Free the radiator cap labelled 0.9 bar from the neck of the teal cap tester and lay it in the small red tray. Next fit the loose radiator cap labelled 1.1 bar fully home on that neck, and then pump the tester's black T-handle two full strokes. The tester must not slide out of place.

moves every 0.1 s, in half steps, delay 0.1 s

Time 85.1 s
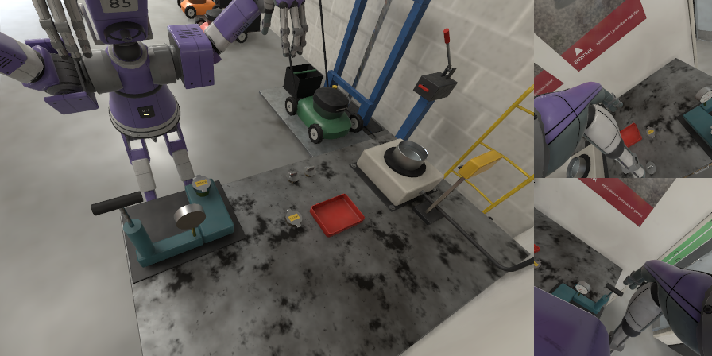C549 R420555373500600500546500411096t515488623i521606624m504606625r487607622e351549370 L511558404500600500454500589096t515512623i521394624m504394625r487393622e502554486

hold
R501508498 L501508498
R502522497502500501500e501520494 L502524497502500501500e498516499
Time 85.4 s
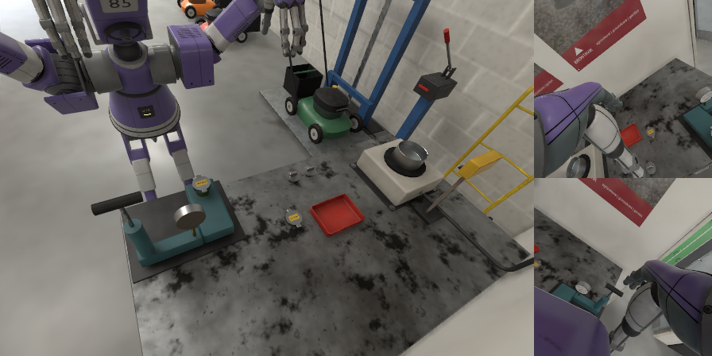C549 R420555373500600500546500411096t515488623i521606624m504606625r487607622e351549370 L511558404500600500454500589096t515512623i521394624m504394625r487393622e502554486

R504542493e504540490 L503540495e497532498
R507560485503500502500e506554483 L501548498e500544500
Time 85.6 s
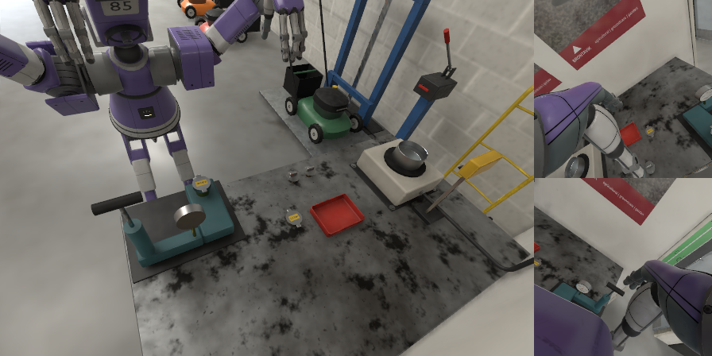C549 R421560372499600501546501411096t515488623i521606624m504606625r487607622e352553369 L511563403499600501454499589096t515512623i521394624m504394625r487393622e502558486

R509566482506500501500e507558478 L499550502e502546504
R509562482506500501500e507554481 L499544502e501544503
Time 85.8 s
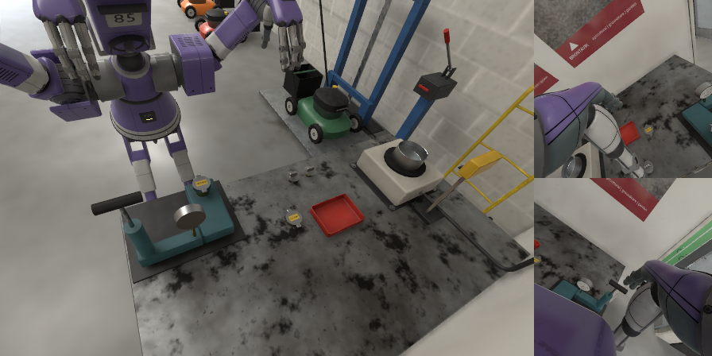C549 R421567370499600503546503411096t515488623i521606624m504606625r487607622e353559366 L511569404500600501454499589096t515512623i521394624m504394625r487393622e502563486

R507556485505500503500e508550484 L499538502e499540502
R506544490503500502500e509542489 L499530502e497536501
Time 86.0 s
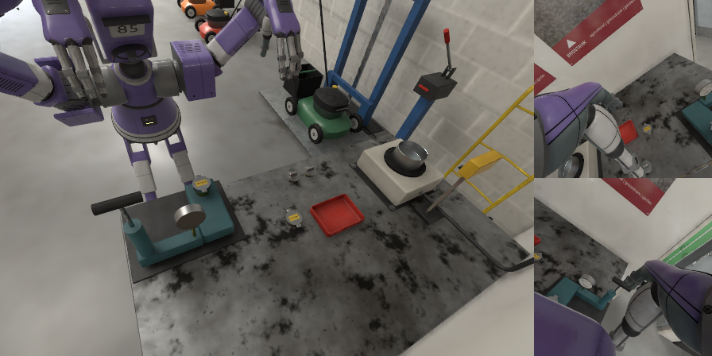C549 R422572369498600505545505411096t515488623i521606624m504606625r487607622e353562365 L511572404499600501454499589096t515512623i521394624m504394625r487393622e502566486

R504528493e509534496 L498520503498500499500e494528499
L498506503
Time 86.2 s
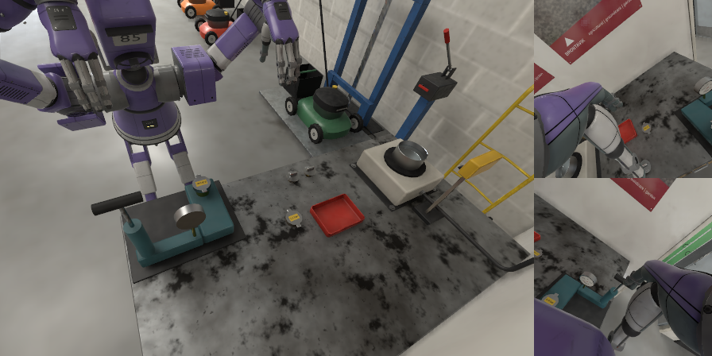C549 R423577368497600506545506411096t515488623i521606624m504606625r487607622e354567364 L511576404500600500454500589096t515512623i521394624m504394625r487393622e502569486

hold
hold
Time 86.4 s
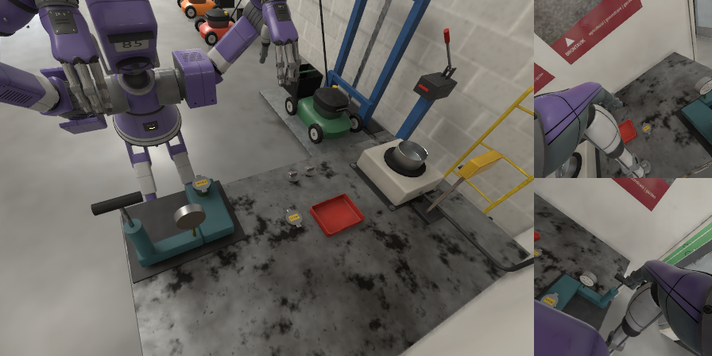C549 R423577368498600506545506411096t515488623i521606624m504606625r487607622e354569364 L511575404500600499454500589096t515512623i521394624m504394625r487393622e501572486

hold
hold
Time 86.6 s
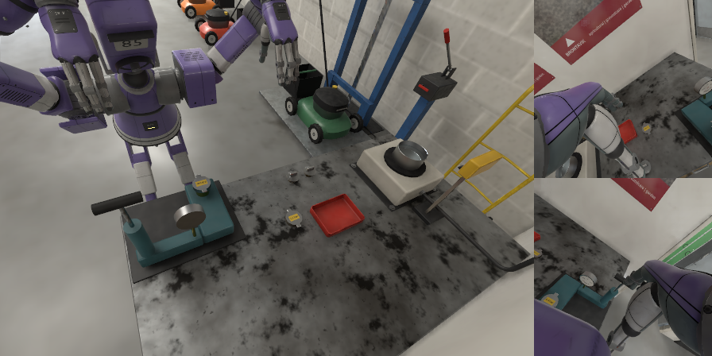C549 R423577368498600506545506411096t515488623i521606624m504606625r487607622e354569364 L511576404500600500454500589096t515512623i521394624m504394625r487393622e501571487

hold
Li501500500r500507501
L500500500i502500500m501500500r500533498
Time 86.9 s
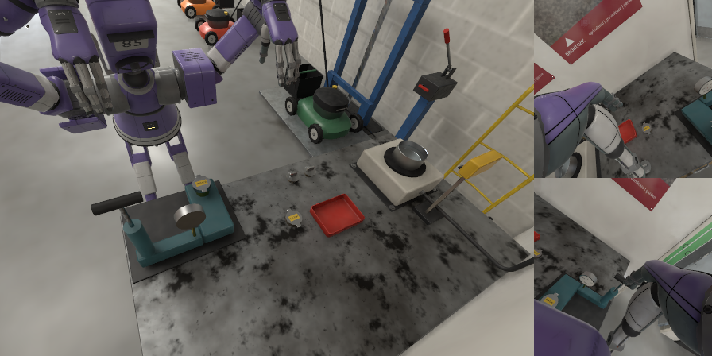C549 R423577368498600506545506411096t515488623i521606624m504606625r487607622e354569364 L511576404500600500454500589096t515512623i521394624m504394625r487393622e501571487

R500500500 Lm502500500r502561474
Li502500500r502555453
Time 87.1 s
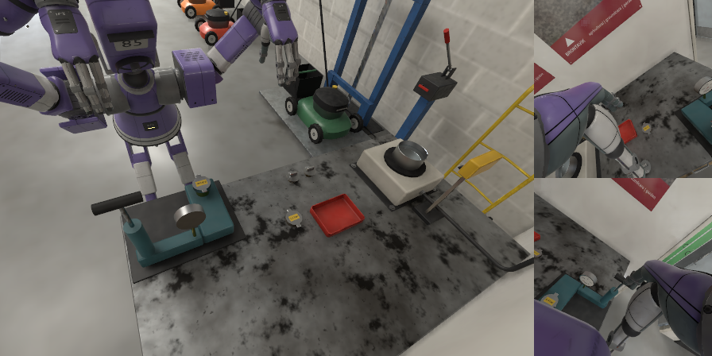C549 R423577368498600506545506411096t515488623i521606624m504606625r487607622e354569364 L511576404500600500454500589096t515512623i522395624m505394625r487415622e501571486

Lr505531450
Lr502508472
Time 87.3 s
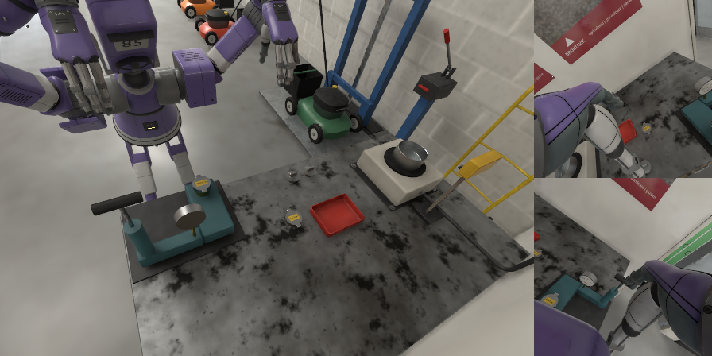C549 R423577368498600506545506411096t515488623i521606624m504606625r487607622e354569364 L511576404500600500454500589096t515512623i523395624m506394625r490457587e501571486

hold
Lr500500495
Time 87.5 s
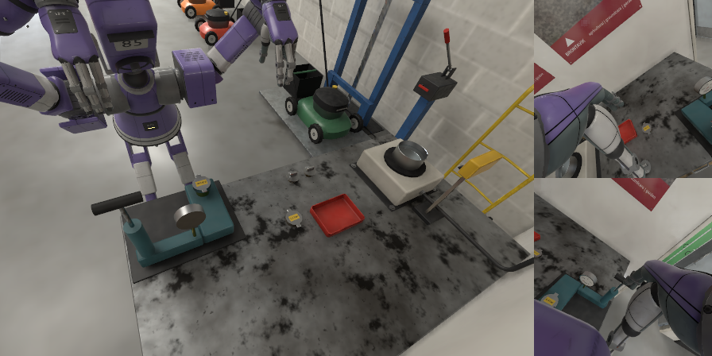C549 R423577368498600506545506411096t515488623i521606624m504606625r487607622e354569364 L511576404500600500454500589096t515512623i524395624m506394625r490460570e501571486

L497506498500504500500t500495501i500508501m500505500
L488516493500510500500t500490501i500514501m500511500
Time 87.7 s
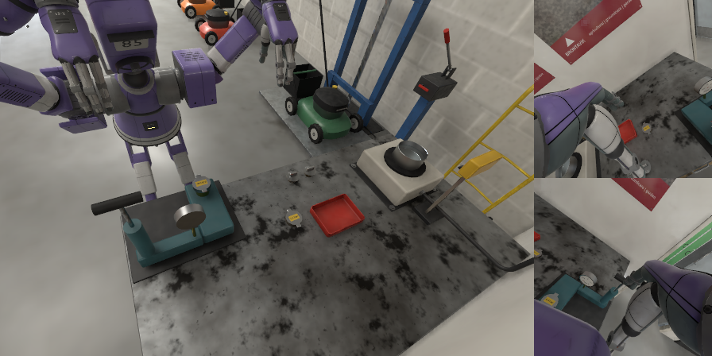C549 R423577368498600506545506411096t515488623i521606624m504606625r487607622e354569364 L511576404500600500454500589096t515512623i524395624m506394625r490460569e501571486

L478530486500516500500t500489501i500514501m500512500
L465546481500526500500t500488500i500504500m500512500
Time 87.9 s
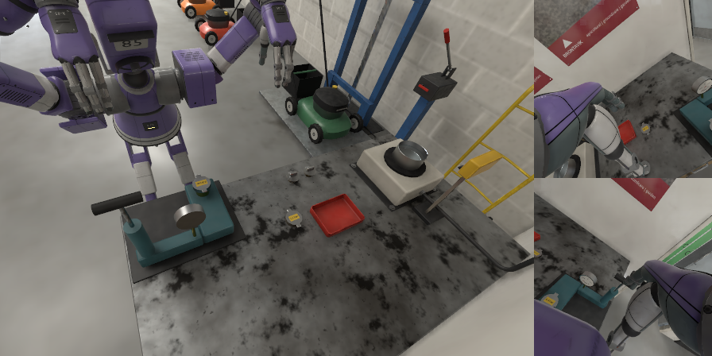C549 R423577368498600506545506411096t515488623i521606624m504606625r487607622e354569364 L510577403500600500457500590092t515507624i524403626m506399625r490460566e502572487

L458556476500532500500t500495500i500503500m500505500
L453562473500536500500i500499500m501500500
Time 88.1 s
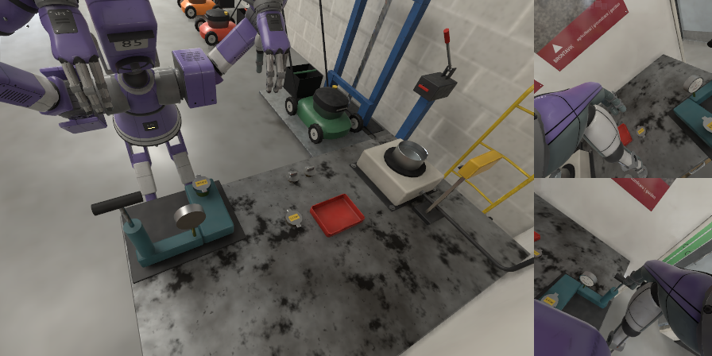C549 R423577368498600506545506411096t515488623i521606624m504606625r487607622e354569364 L506582401500600500466500594077t515500624i524409626m506407625r490460566e504574487

L451562472499536502500t500493501i500505500m500503500r500500499
L451564472501538503500t500498500i500501500m500502500r499500500
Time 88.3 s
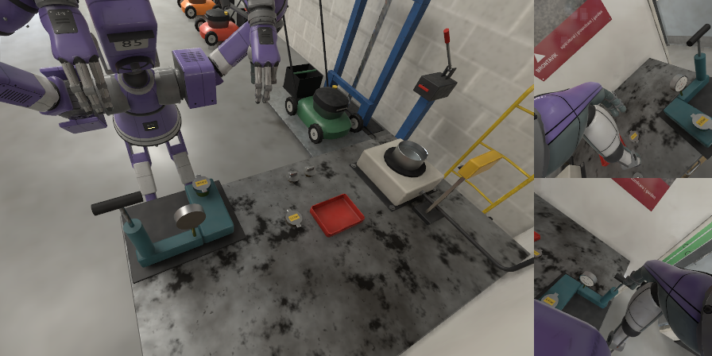C549 R423577368498600506545506411096t515488623i521606624m504606625r487607622e354569364 L500590398501600500482500598075t515498624i524409626m506408625r490460566e508578486

L451564472502538501500t500494500i500502500m500503500r500500499
L451564472500538500500t500502500i500499500r500500501
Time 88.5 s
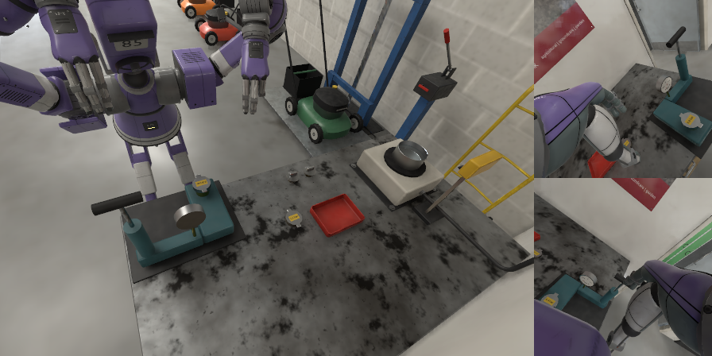C549 R423577368498600506545506411096t515488623i521606624m504606625r487607622e354569364 L496595396500600500492500600068t515494625i524411626m506410625r490460566e509579485

L451564472499536502500t500502500
L453564473499536502500
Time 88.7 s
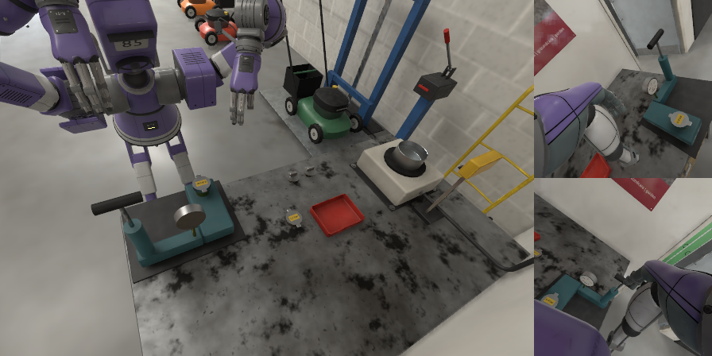C549 R423577368497600506545506411096t515488623i521606624m504606625r487607622e354569364 L490602393501600500507499600067t515493625i524411626m506411625r490460566e511581483

L453566473499538502500
L453564473499538502500
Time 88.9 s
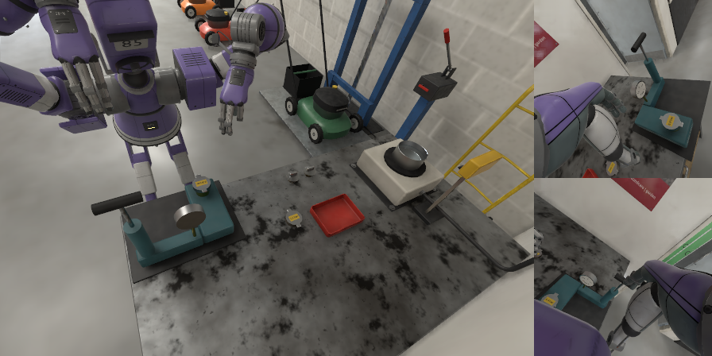C549 R423577368497600506545506411096t515488623i521606624m504606625r487607622e354569364 L485609390500600500520500598070t515495625i524411626m506411625r490460566e512582481

L455566474499536502500
L458568474500536500500
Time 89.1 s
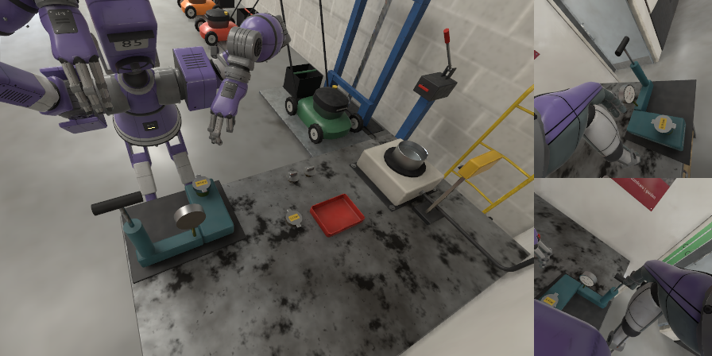C549 R423577368497600506545506411096t515488623i521606624m504606625r487607622e354569364 L479618386500600500537500593070t515496625i524411626m506411625r490460567e514583475

L459570475500538500500
L458570476499538502500
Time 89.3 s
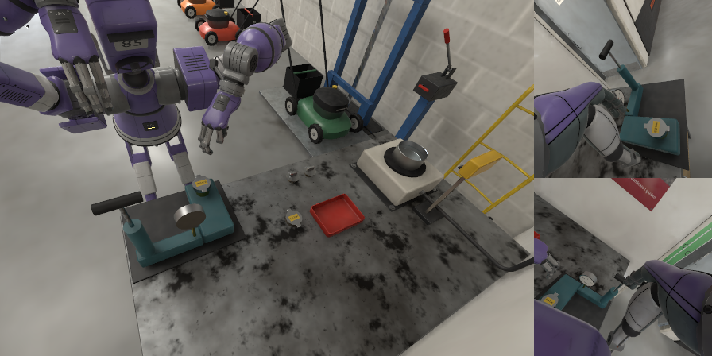C549 R423577368497600506545506411096t515488623i521606624m504606625r487607622e354569364 L474625384501600500549499587070t515496625i524411626m506411625r490460567e515584470

L462574478499536502500
L468574480500536500500
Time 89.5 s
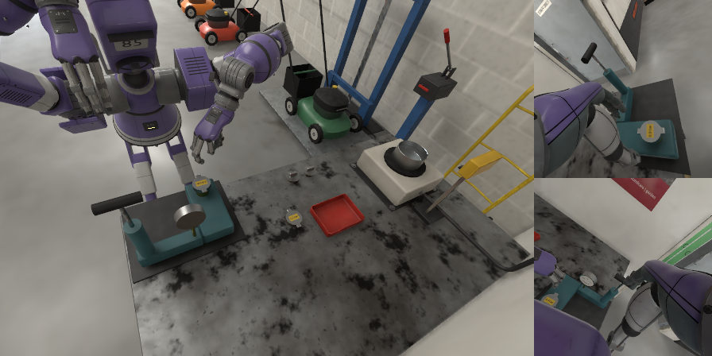C549 R423577368497600506545506411096t515488623i521606624m504606625r487607622e354569364 L471631382500600500559500581070t515496625i524411626m506411625r490460567e516584468

L473576483500536500500
L480574487499530502500
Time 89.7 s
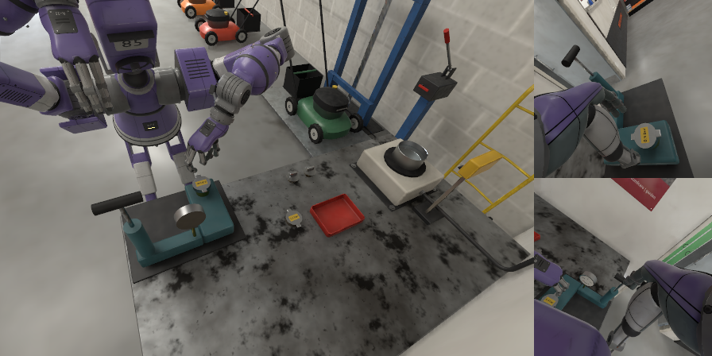C549 R423577368497600506545506411096t515488623i521606624m504606625r487607622e354569364 L467639380501600501569499572070t515496625i524411626m506411625r490460567e517586461

L485568493499522502500
L492548497
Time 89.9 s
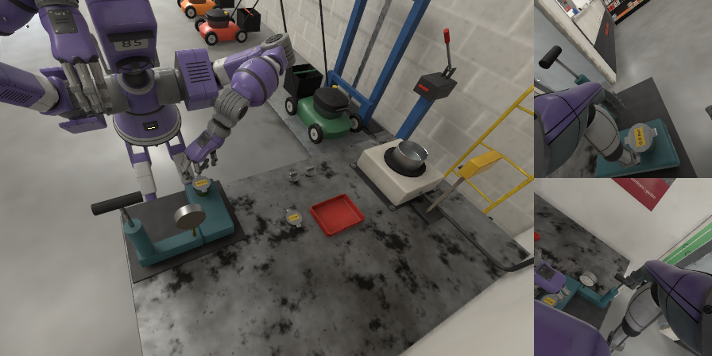C549 R423577368497600506545506411096t515488623i521606624m504606625r487607622e354569364 L464647378500600500577500564070t515496625i524411626m506411625r490460567e518589456

L498530499500502500500
L500514500
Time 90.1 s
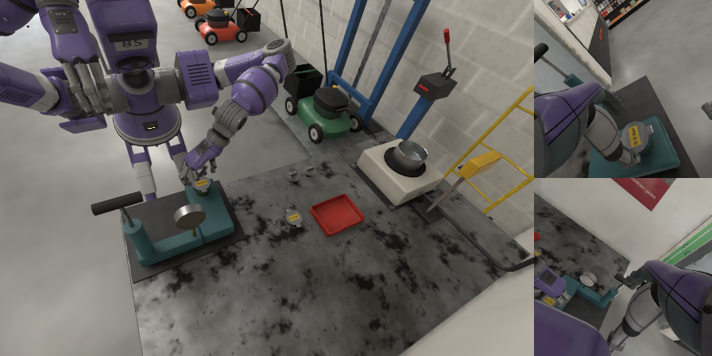C549 R423577368497600506545506411096t515488623i521606624m504606625r487607622e354569364 L463654378500600500580500560070t515496625i524411626m506411625r490460567e519591453

hold
hold
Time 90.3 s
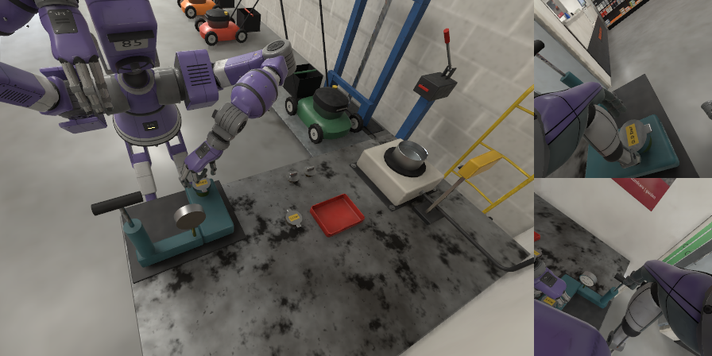C549 R423577368498600506545506411096t515488623i521606624m504606625r487607622e354569364 L463655378500600500580500560070t515496625i524411626m506411625r490460567e519591453

hold
L502508501
L503518502
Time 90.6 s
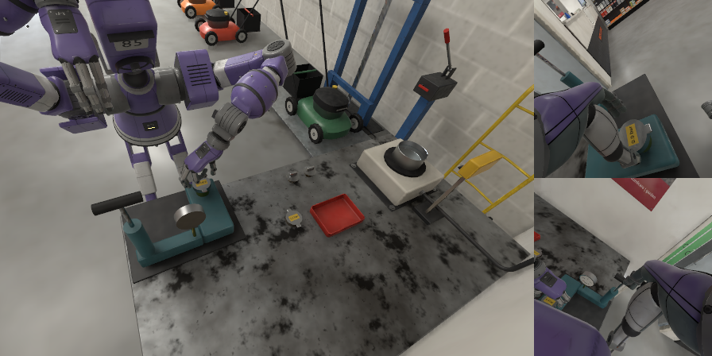C549 R423577368498600506545506411096t515488623i521606624m504606625r487607622e354569364 L463655378500600500580500560070t515496625i524411626m506411625r490460567e519591453

L503528499
L501530498t500498500i500501500m500503500
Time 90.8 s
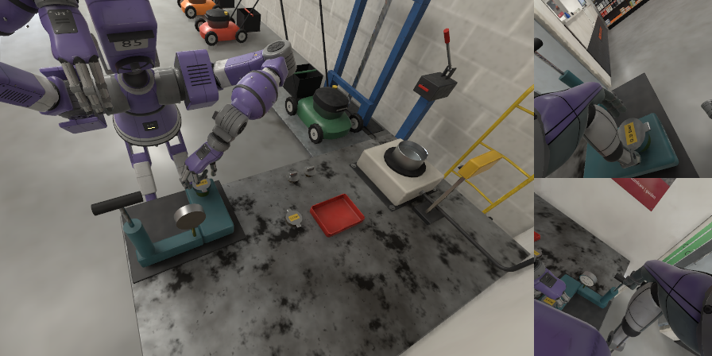C549 R423577368498600506545506411096t515488623i521606624m504606625r487607622e354569364 L464657378500600500580500560070t515496625i524411626m506411625r490460567e519592453

L500526500t500492500i500507500m500508500
L502518501t500489500i500511500m500512500
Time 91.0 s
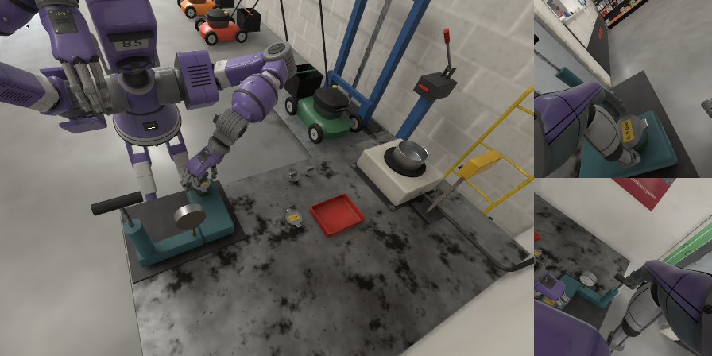C549 R423577368498600506545506411096t515488623i521606624m504606625r487607622e354569364 L464660378500600501580500560069t515496625i524411626m506412625r490460567e519593452

L500510500t500489500i500511500m500512500
L500504500t500490500i500511500m500509500
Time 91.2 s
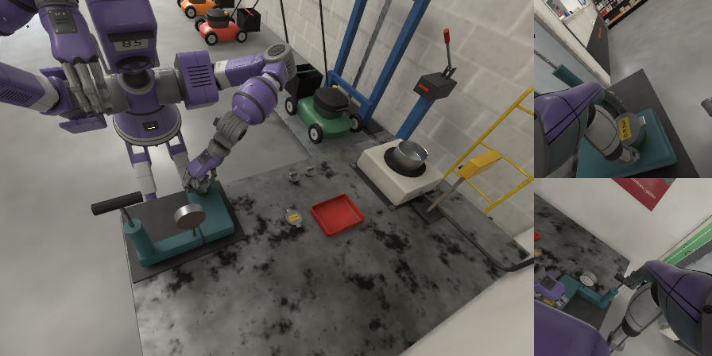C549 R423577368498600506545506411096t515488623i521606624m504606625r487607622e354569364 L464662378500600500580500560054t515488625i524418626m506419626r490460567e520594452

Lt500501500i500500499m500501500
Lt501483498i499507499m500508498r500500498
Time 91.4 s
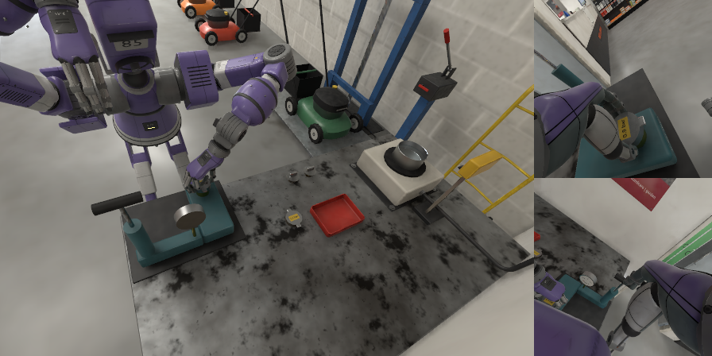C549 R422577368498600506545506411096t515488623i521606624m504606625r487607622e354569364 L464662377500600500580500560052t515487625i524420626m506421626r490460567e520594452

Lt503466491i498516497m499516495r500500497
Lt504454484i498524495m499523492
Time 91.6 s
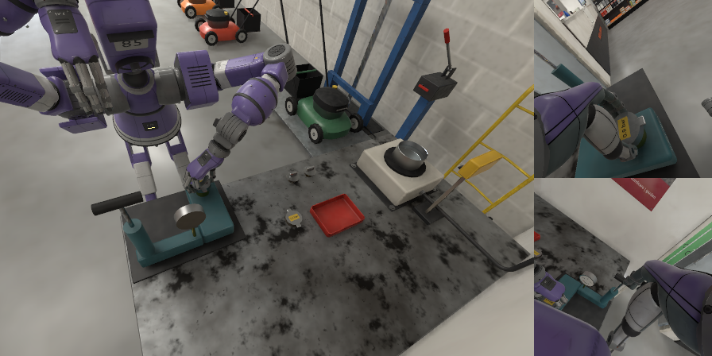C549 R423577368498600506545506411096t515488623i521606624m504606625r487607622e354569364 L464662378500600500580500560050t515486625i524420625m506421626r490460566e520594452

Lt504456485r500500497
Lt505455483i497527494m500526491r500500497
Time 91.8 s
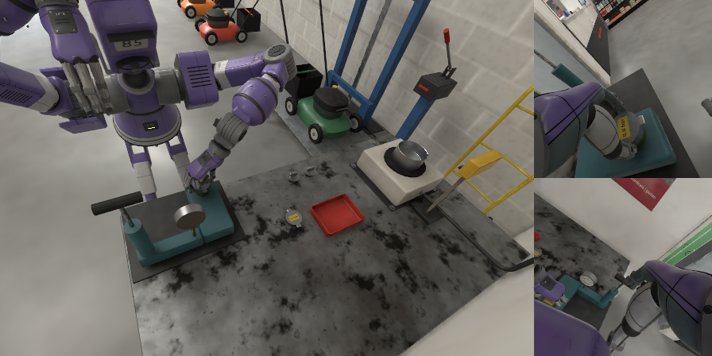C549 R423577368498600506545506411096t515488623i521606624m504606625r487607622e354569364 L464662378500600500580500560048t515484624i524420625m506421625r490460564e520594452

hold
L500502500500490500500r500500497
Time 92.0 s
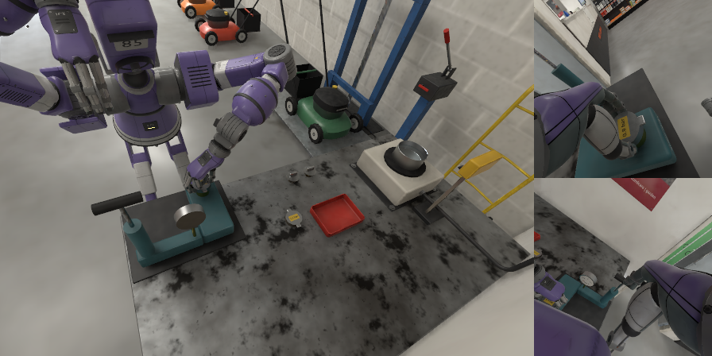C549 R423577368498600506545506411096t515488623i521606624m504606625r487607622e354569364 L464662378500600500580500560048t515484624i524420625m506421625r490460562e520594452

L500502500500478500500
L500502500500468500500i497526494r500499497
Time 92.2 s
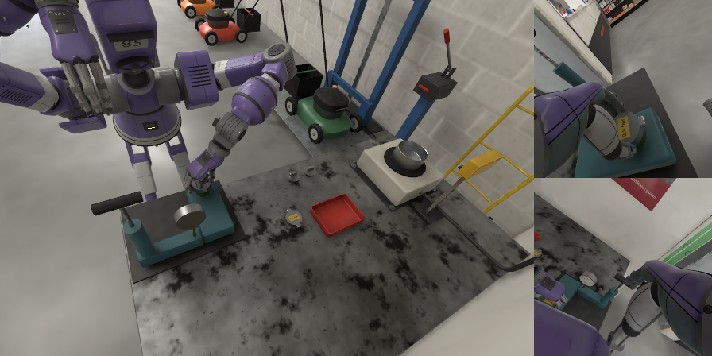C549 R423577368498600506545506411096t515488623i521606624m504606625r487607622e354569364 L464662378500600500575500566048t512484624i525421625m507421625r490460560e519592453

L501502498500464500500
L504502498500468500500t512454483r500499498
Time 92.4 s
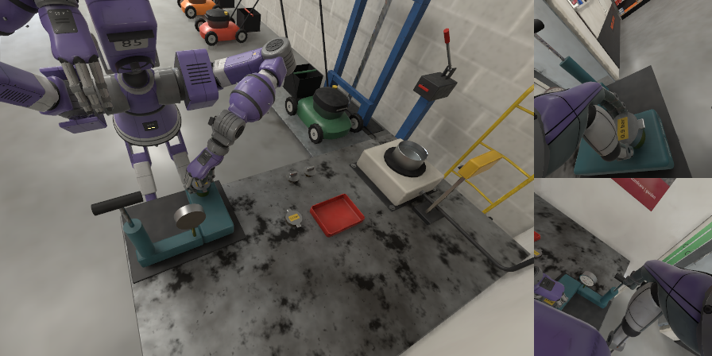C549 R422577368498600506545506411096t515488623i521606624m504606625r487607622e354569364 L464663378500600500569500573048t510484624i525422625m507421625r490459559e518590453

L502500501501478498500
L499500502501488498500t509453483m499525492r500499498
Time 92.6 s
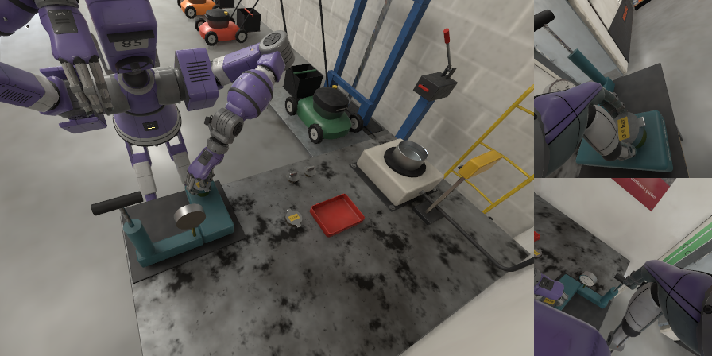C549 R423577368497600506545506411096t515488623i521606624m504606625r487607622e354569364 L464663378499600500560500580048t513485624i524422625m507422625r490459557e516586454

hold
hold
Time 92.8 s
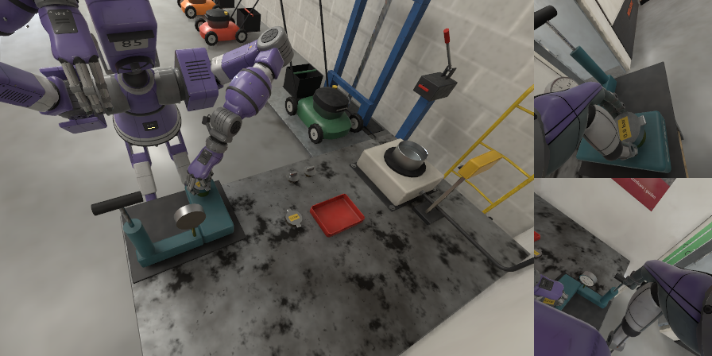C549 R423577368498600506545506411096t515488623i521606624m504606625r487607622e354569364 L464662378500600501558499582048t516485625i524422625m506423625r490458556e515583454

hold
L503486499
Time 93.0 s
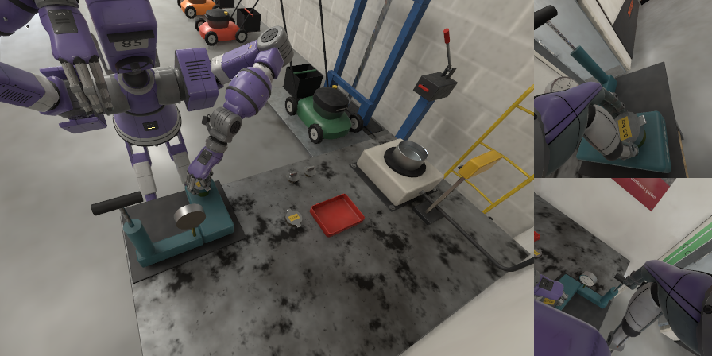C549 R423577368497600506545506411096t515488623i521606624m504606625r487607622e354569364 L464662378500600501558499582048t517485625i524422625m506423625r490458556e514583454

L507472500498498499500
L530464497497492501500
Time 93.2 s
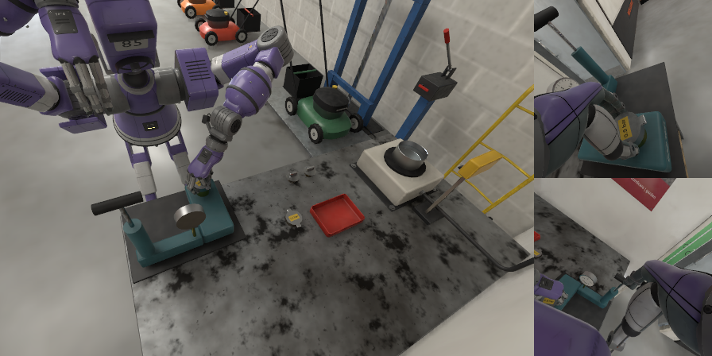C549 R423577368498600506545506411096t515488623i521606624m504606625r487607622e354569364 L464661378500600501558499582048t517486625i524422625m506423625r490458556e515583454

L556464497500484500500
L581480494500478500500t503453482m500522492r500499500
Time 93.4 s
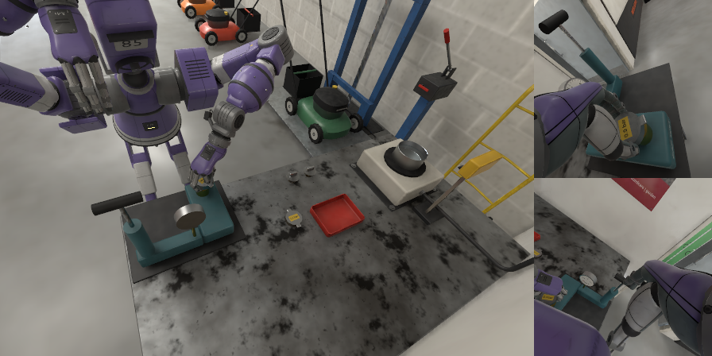C549 R422577368498600506545506411096t515488623i521606624m504606625r487607622e354569364 L468657377500600500554500584048t518486625i524422625m506423625r490458556e515584457

L597500492500474500500
L604510492500474500500
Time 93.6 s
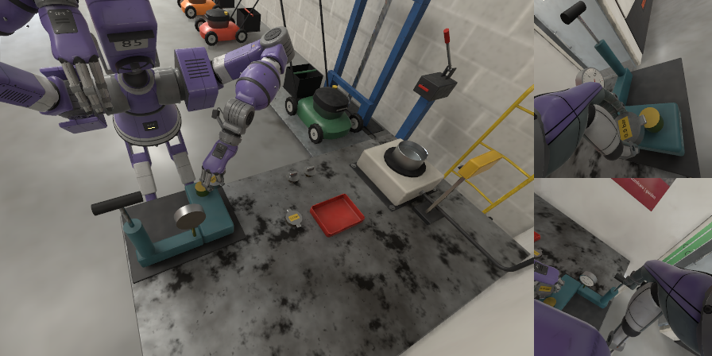C549 R423577368498600506545506411096t515488623i521606624m504606625r487607622e354569364 L478655377500600500546500589048t517486625i524422625m506423625r490457556e517586462

L603512494501474498500
L606512493501474498500
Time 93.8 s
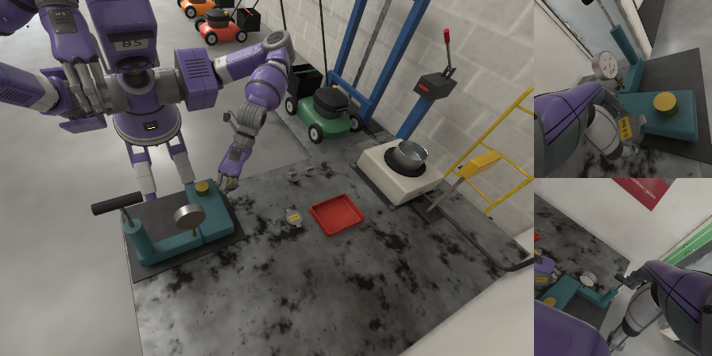C549 R423577368498600506545506411096t515488623i521606624m504606625r487607622e354569364 L489656376500600500537500593048t517485625i524422625m506423625r490457556e519589466

L601510492500474500500t502453482
L603512494500474500500
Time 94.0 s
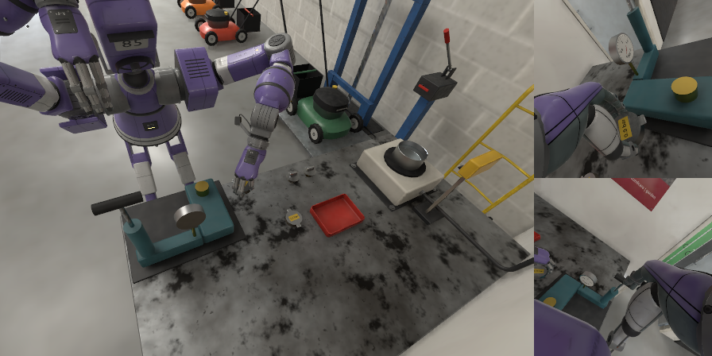C549 R423577368498600506545506411096t515488623i521606624m504606625r487607622e354569364 L501658375500600500528500596048t517485624i524422625m506423625r490457556e520592468

L601512492501474498500
L604510492501474498500
